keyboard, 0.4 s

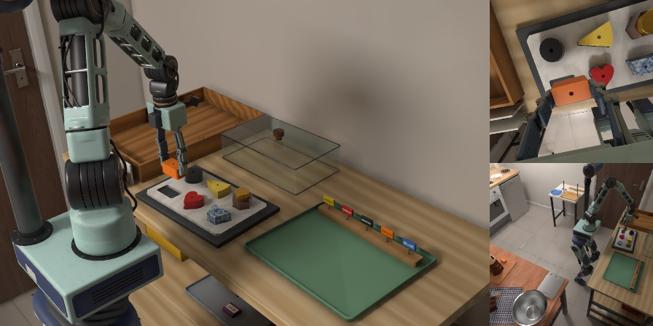R -237 827 1480, 1 100 0, 70 -1 -71, 67. Base. Camera 947, -2 49 87, 100 5 0

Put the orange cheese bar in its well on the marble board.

> a20 f27 w9 x3
